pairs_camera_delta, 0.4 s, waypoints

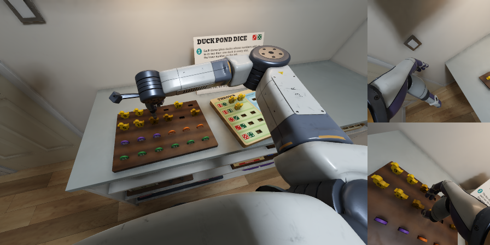R -131 -45 541, 0 63 78, -27 -75 61, 35, tips 15 22 124, 23 72 125, 7 72 126, -10 40 66, -21 40 59. L -509 -243 283, 0 63 78, 25 75 -61, 96, tips 15 12 123, 21 -106 124, 4 -106 125, -13 -107 122, -28 -104 102. Base. Head -15 51. Camera 1285, 0 -63 -78

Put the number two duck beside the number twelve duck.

R: position x=-11 y=+6 z=+5 rotation rx=+0.4 ry=+0.5 rz=+0.7 grip=-1 thumb thumb_x=+0 thumb_y=+0 thumb_z=+0 index index_x=+0 index_y=+0 index_z=+0 middle middle_x=+0 middle_y=+0 middle_z=+0 ring ring_x=+0 ring_y=-1 ring_z=-1 little little_x=+0 little_y=+0 little_z=+0 | L: position x=+1 y=-1 z=+0 rotation rx=+0.0 ry=+0.0 rz=+0.1 | base forward=+0 left=+0 turn_left=+0.0
